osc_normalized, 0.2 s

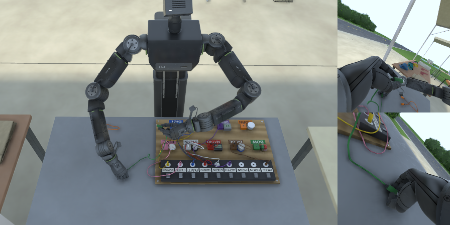R 575 -275 -3, -3 3 -100, 75 66 0, 4, tips 15 26 90, 15 50 91, 5 36 62, -8 34 55, -18 33 50. L 504 -75 329, -45 -83 -33, -86 50 -9, 2, tips 12 -28 104, 13 -48 106, 5 -37 53, -8 -36 47, -18 -35 43. Base. Camera 1261 -97 1436, -61 4 -79, 4 100 3

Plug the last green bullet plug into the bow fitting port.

[0.000, 0.000, 0.000, 0.000, 0.000, 0.000, 1.00, 0.004, 0.027, -0.013, 0.002, -0.019, -0.012, 0.001, -0.001, -0.017, 0.000, -0.004, -0.007, 0.000, 0.000, -0.006, 0.000, 0.000, 0.000, 0.000, 0.000, 0.000, 1.00, 0.000, 0.000, 0.000, 0.000, 0.000, 0.000, 0.000, 0.000, 0.000, 0.000, 0.000, 0.000, 0.000, 0.000, 0.000, 0.000, 0.000, 0.000]
